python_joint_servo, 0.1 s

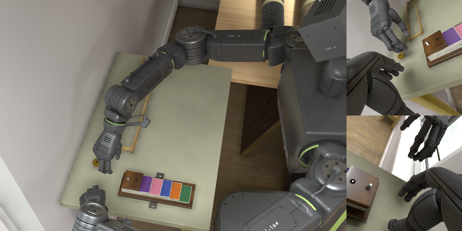R joints 77 17 -80 73 83 -56 -11, 590 43 72, 0 0 -100, 43 90 0, 37, tips 12 15 105, 20 64 105, 5 64 105, -8 34 55, -18 33 50. L joints 87 44 -94 68 127 -62 -65, 598 197 88, 1 -7 -100, -20 98 -7, 81, tips 13 10 103, 18 -89 104, 3 -90 105, -11 -90 102, -24 -88 86. Torso joints 666. Base. Camera 414 655 1117, 1 -60 -80, -100 -3 1
right.servo_j([1.349, 0.295, -1.394, 1.277, 1.455, -0.980, -0.199])
right.gripper.move(0.037)
right.move_thumb(0.012, 0.015, 0.105)
right.move_index(0.020, 0.064, 0.105)
right.move_middle(0.005, 0.064, 0.105)
right.move_ring(-0.008, 0.034, 0.055)
right.move_little(-0.018, 0.033, 0.050)
left.servo_j([1.516, 0.762, -1.637, 1.193, 2.219, -1.086, -1.136])
left.gripper.move(0.081)
left.move_thumb(0.013, 0.010, 0.103)
left.move_index(0.018, -0.089, 0.104)
left.move_middle(0.003, -0.090, 0.105)
left.move_ring(-0.011, -0.090, 0.102)
left.move_little(-0.024, -0.088, 0.086)
torso.move(0.666)
base.move(0.000, 0.000, 0.000)

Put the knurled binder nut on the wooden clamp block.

right.servo_j([1.365, 0.293, -1.428, 1.174, 1.386, -0.923, -0.058])
right.gripper.move(0.038)
right.move_thumb(0.013, 0.013, 0.105)
right.move_middle(0.005, 0.064, 0.106)
right.move_ring(-0.008, 0.034, 0.056)
right.move_little(-0.018, 0.033, 0.051)
